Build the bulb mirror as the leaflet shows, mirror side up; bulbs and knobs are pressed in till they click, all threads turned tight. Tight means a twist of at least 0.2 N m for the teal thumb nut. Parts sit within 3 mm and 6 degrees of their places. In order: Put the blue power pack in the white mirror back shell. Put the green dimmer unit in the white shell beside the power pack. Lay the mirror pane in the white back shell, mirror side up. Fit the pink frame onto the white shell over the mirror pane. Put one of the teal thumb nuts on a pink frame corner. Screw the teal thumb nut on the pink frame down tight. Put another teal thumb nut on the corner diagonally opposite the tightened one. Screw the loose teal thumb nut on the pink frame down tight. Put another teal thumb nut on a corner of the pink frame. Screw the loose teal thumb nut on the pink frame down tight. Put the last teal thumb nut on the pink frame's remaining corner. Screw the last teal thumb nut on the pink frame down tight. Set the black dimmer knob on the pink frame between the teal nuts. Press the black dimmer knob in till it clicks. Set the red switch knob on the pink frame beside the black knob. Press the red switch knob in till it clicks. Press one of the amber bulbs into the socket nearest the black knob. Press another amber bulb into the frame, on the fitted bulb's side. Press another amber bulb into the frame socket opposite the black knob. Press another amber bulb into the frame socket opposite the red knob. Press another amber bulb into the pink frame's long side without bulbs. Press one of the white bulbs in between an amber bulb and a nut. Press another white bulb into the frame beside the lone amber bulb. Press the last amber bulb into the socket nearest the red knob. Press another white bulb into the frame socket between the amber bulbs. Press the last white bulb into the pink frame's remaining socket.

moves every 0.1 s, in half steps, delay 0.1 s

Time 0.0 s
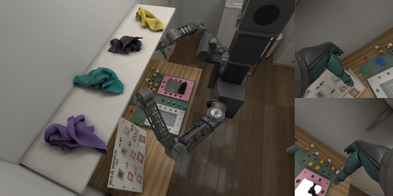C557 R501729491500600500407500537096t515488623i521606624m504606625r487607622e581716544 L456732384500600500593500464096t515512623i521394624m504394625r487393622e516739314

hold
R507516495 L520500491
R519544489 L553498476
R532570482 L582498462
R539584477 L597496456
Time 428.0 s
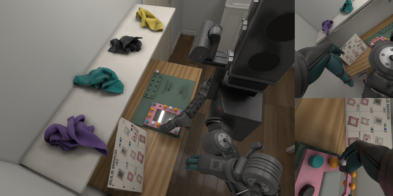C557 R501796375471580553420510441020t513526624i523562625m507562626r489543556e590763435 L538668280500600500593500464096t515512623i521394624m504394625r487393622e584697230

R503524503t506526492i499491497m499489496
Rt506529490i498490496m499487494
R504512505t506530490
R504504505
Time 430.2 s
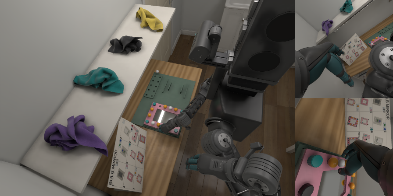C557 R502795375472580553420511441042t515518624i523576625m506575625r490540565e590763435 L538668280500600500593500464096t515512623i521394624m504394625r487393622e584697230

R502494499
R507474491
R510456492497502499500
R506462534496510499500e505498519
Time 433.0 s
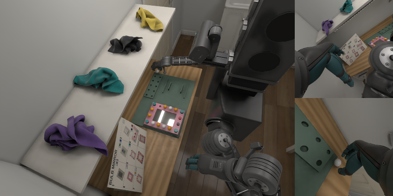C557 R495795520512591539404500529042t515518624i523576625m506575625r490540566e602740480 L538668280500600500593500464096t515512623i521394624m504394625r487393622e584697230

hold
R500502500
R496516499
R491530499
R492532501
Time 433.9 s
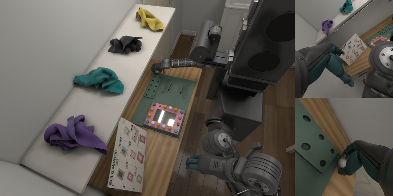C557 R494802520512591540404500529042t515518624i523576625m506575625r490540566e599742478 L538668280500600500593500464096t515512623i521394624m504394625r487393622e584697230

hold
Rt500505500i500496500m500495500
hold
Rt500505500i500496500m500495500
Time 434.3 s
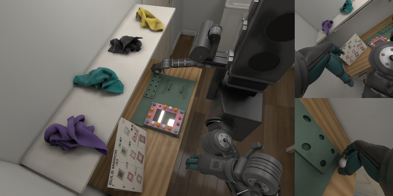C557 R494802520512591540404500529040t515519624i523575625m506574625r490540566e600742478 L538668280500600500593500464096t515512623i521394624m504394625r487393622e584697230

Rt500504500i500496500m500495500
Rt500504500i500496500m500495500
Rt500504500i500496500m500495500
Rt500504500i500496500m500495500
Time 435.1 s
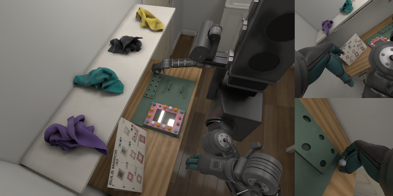C557 R494802520512591540404500529025t515525625i524564625m506565626r490540566e600742478 L538668280500600500593500464096t515512623i521394624m504394625r487393622e584697230

Rt501507499m500497499
Rt501510498i500498499m500495499r500500497
Rt501508498m500497499
R499496498t501508498i499497498m500497499r500500497
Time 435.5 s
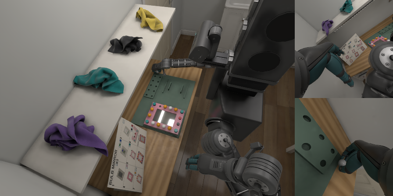C557 R494802520512591540404500529023t515526624i524563626m506564625r490540566e600742478 L538668280500600500593500464096t515512623i521394624m504394625r487393622e584697230

R499476492500498500500t501509498i499496499m500496499r500500497
R501454478497494499500i499495499m500495499
R503448444490486497500t500509498r500500497
R503452408483480493500m500495498r500501497
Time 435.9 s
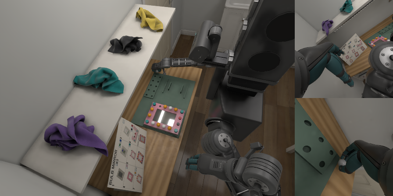C557 R494797518511591539404500527022t515527624i524564625m506564625r490540561e601741480 L538668280500600500593500464096t515512623i521394624m504394625r487393622e584697230

R503458386478476493500t500510498e516486514
R503462380478474493500t501512497i499494498m500494497r500501498e510488511
R506472375478474493500t501513497r500501498
R504480371477472496500t501514497i499494498
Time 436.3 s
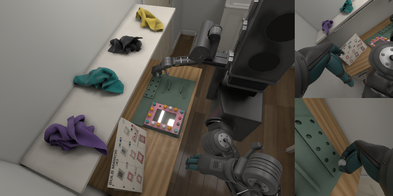C557 R495788496510595529401507510021t515527624i523563625m507563625r490541558e605738482 L538668280500600500593500464096t515512623i521394624m504394625r487393622e584697230

R504490371475472496500r500501499
R505496373478472497500r500501499
R502500372478470497500m499494498
R502500372477470500500
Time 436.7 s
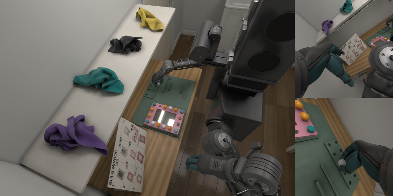C557 R496786469508598515401510489021t515527624i523563625m507563625r490542556e604740480 L538668280500600500593500464096t515512623i521394624m504394625r487393622e584697230

R503500373477472500500
R505500373479472501500
R504500377480472503500
R503502386480474503500
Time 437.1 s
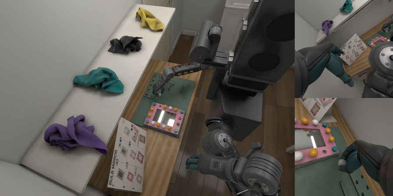C557 R497786441506600502406506467021t515527624i523563625m506564625r490543556e601744476 L538668280500600500593500464096t515512623i521394624m504394625r487393622e584697230

R502516418485480501500
R501526455492488501500
R502522482496496501500
hold
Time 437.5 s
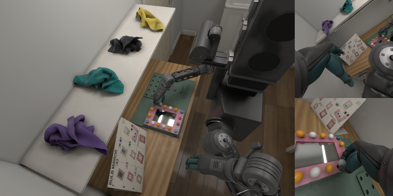C557 R497789423505600492412501453021t515527624i523563625m506564625r490543556e599748471 L538668280500600500593500464096t515512623i521394624m504394625r487393622e584697230

hold
hold
Rt500513496
hold
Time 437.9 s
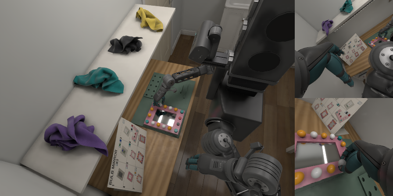C557 R497790422505600492412500453021t515527624i523563625m506564625r490543556e599749470 L538668280500600500593500464096t515512623i521394624m504394625r487393622e584697230

R498502501501500497500
R497506499504502494500
R495508498506504494500
R499508498
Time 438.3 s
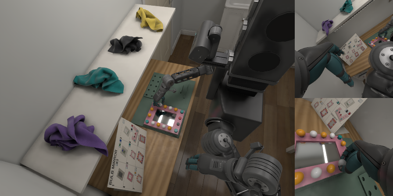C557 R497791422507600493411503454021t515527624i523563625m506564625r490543556e598749470 L538668280500600500593500464096t515512623i521394624m504394625r487393622e584697230

R501506497
R503504497
R502502495
R504504494
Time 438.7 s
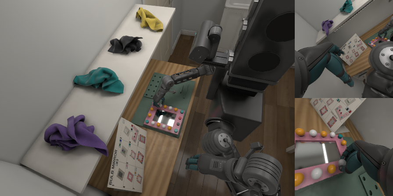C557 R497792422508600494411505455021t515527624i523563625m506564625r490543556e597749469 L538668280500600500593500464096t515512623i521394624m504394625r487393622e584697230

R503506497497500497500
R500506500492500495500
R496506508487500492500
R495508510479500489500
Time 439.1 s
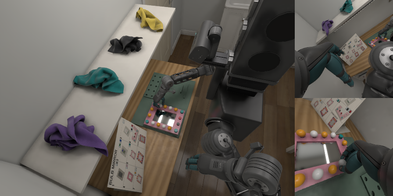C557 R497793421510599492411505454021t514527624i523563625m506564625r490543556e597750469 L538668280500600500593500464096t515512623i521394624m504394625r487393622e584697230

R494508513476498487500
R495508515476498485500
R495506515476500485500
R494506513476500487500
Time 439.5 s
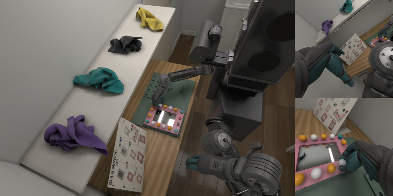C557 R496794423520595474412506453021t514528624i523563625m506564625r490543556e594749469 L538668280500600500593500464096t515512623i521394624m504394625r487393622e584697230

R495504510484500491500
R499502504492500496500
hold
hold
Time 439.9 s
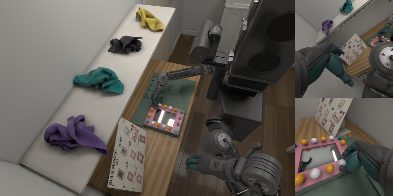C557 R495795424524590465412505452021t514528624i523563625m506564625r490543556e592749469 L538668280500600500593500464096t515512623i521394624m504394625r487393622e584697230

hold
R500510500t502516496i499492498m500491497
R500518500t502518495m500490496
R500524500t502519494i499491497m500490496
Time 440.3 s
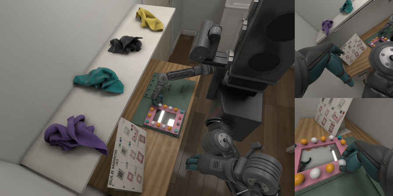C557 R495795424524590465412505452020t514528624i523563625m506563625r490543556e592749468 L538668280500600500593500464096t515512623i521394624m504394625r487393622e584697230

R502530499t501522493i498490497m500489496
R506528498t502526491i498489496
R508524497t501529490i498488496m499489496
R508518497t501529490
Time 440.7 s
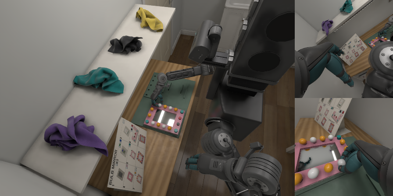C557 R495796425524590464412504452020t517527624i524562625m507561624r490543556e592750468 L538668280500600500593500464096t515512623i521394624m504394625r487393622e584697231

R508508497
R507500495
R505496496
R503496497
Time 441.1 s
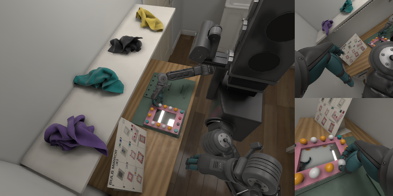C557 R495796425524591465412505452019t516528624i524562625m506561624r490543556e592750468 L538668280500600500593500464096t515512623i521394624m504394625r487393622e584697230

R501496497
Rm500488494
hold
Rt502521493i498490497m500490496
Rt501507498i499497499m500496499
Rt500499500i500501500m500501500
Rt500497500i500503500m500503500
Rt500495500i500505500m500505500
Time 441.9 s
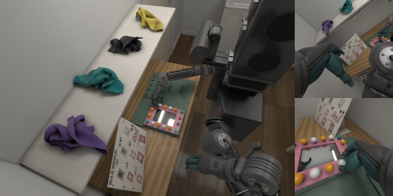C557 R495795425524591465412505452022t515526624i524564625m505563625r490543556e592749468 L538668280500600500593500464096t515512623i521394624m504394625r487393622e584697230

Rt500490500i500511500m500513500r500498504
Rt500493500r500497506
Rm501506500r500498508
hold
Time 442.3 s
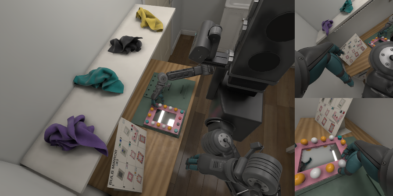C557 R496795424524590465412505452042t515518624i524574625m506576625r490540560e592749468 L538668280500600500593500464096t515512623i521394624m504394625r487393622e584697230

Rr500500504
hold
R500498500t500501500
R498494501
R496476508
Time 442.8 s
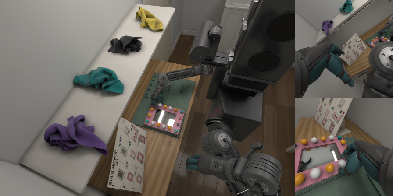C557 R495795424524590465412505452042t515518624i524575625m506575625r490540566e592749468 L538668280500600500593500464096t515512623i521394624m504394625r487393622e584697230

R497456514501498502500
R518438519506488511500
R547430519514476521500
R574426518520464527500
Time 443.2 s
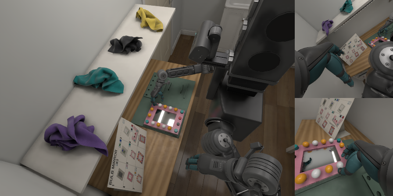C557 R496787427522592467414503449042t515518624i524575625m506575625r490540566e593747472 L538668280500600500593500464096t515512623i521394624m504394625r487393622e584697230

R589426517524458530500
R591430516524456530500
R586436515524458525500
R568446512521464518500
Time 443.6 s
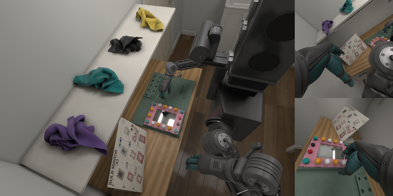C557 R513771431508599488431497427042t515518624i524575625m506575625r490540566e608737483 L538668280500600500593500464096t515512623i521394624m504394625r487393622e584697230

R550462508515474512500
R527480505508486505500
hold
hold
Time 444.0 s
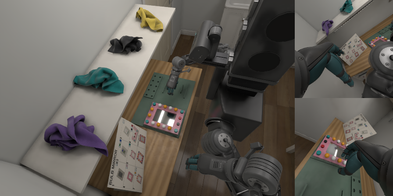C557 R523763433499600500446500416042t515518624i524575625m506575625r490540566e615727489 L538668280500600500593500464096t515512623i521394624m504394625r487393622e584697230

hold
R500500500
hold
hold
